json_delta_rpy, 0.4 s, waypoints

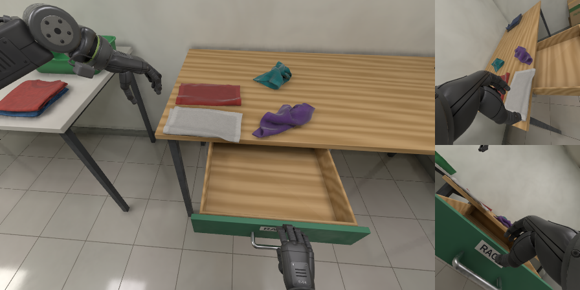R 289 -133 796, 67 0 -74, 74 0 67, 38, tips 13 14 105, 18 65 105, 3 65 105, -10 65 102, -23 67 91. L 540 213 1020, 6 -6 -100, -64 76 -8, 49, tips 12 -9 105, 18 -70 106, 4 -71 105, -10 -71 102, -23 -72 92. Base. Head 4 48. Camera 130 6 1306, 67 5 -75, 7 -100 0

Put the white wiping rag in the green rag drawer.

{"right": {"position": {"x": -0.2, "y": 0.3, "z": 15.6}, "thumb": {"thumb_x": 0.2, "thumb_y": 0.0, "thumb_z": 0.0}, "index": {"index_x": 0.0, "index_y": -0.1, "index_z": 0.0}, "middle": {"middle_x": 0.0, "middle_y": -0.1, "middle_z": 0.0}, "ring": {"ring_x": 0.0, "ring_y": 0.2, "ring_z": 0.0}, "little": {"little_x": -0.1, "little_y": 0.0, "little_z": 0.0}}, "left": {"position": {"x": 0.1, "y": -0.7, "z": 15.3}, "thumb": {"thumb_x": 0.0, "thumb_y": 0.2, "thumb_z": 0.0}, "index": {"index_x": 0.0, "index_y": -0.2, "index_z": 0.0}, "middle": {"middle_x": 0.0, "middle_y": -0.1, "middle_z": 0.0}, "ring": {"ring_x": 0.0, "ring_y": 0.1, "ring_z": 0.0}, "little": {"little_x": 0.1, "little_y": 0.0, "little_z": 0.0}}, "base": {"forward": 0.1, "left": 0.0, "turn_left": 0.0}, "head": {"pan": 0.0, "tilt": 0.1}}
